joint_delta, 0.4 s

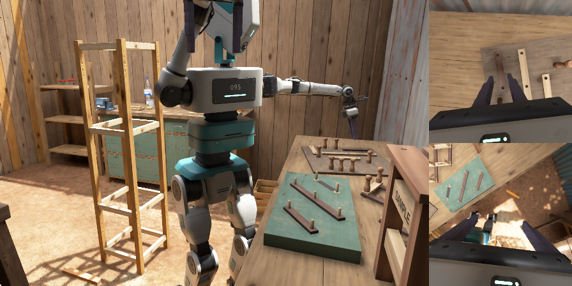R joints 164 -18 147 63 25 111 160, 405 -242 544, 0 0 -100, 0 -100 0, 128. L joints 99 119 -101 65 -92 70 -2, 121 825 96, 17 20 -97, 78 -62 0, 40. Torso joints 371. Base. Camera 1126 -659 515, -83 48 -27, 50 87 -1

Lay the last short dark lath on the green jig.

R498503499490499507502500 L562453362418538422479500 T497 B500500500
